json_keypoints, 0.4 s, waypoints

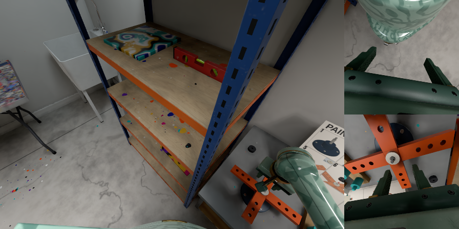R 299 -345 912, 11 -16 -98, 74 68 -3, 48. L 43 250 544, -9 -24 -97, -95 33 1, 110. Base. Camera 109 4 1491, 66 3 -75, 5 -100 0
{"right": {"points": [286.0, -325.8, 1030.1, 274.0, -368.3, 913.4, 323.9, -322.5, 911.3]}, "left": {"points": [53.8, 278.5, 659.9, -18.6, 270.7, 544.5, 104.3, 228.4, 543.4]}, "base": [0.0, 0.0, 0.000]}

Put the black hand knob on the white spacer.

{"right": {"points": [340.8, -345.8, 1022.9, 342.4, -389.5, 906.1, 364.4, -325.5, 902.2]}, "left": {"points": [54.0, 278.3, 660.0, -18.5, 270.5, 544.6, 104.5, 228.2, 543.5]}, "base": [0.1, -0.1, 0.000]}
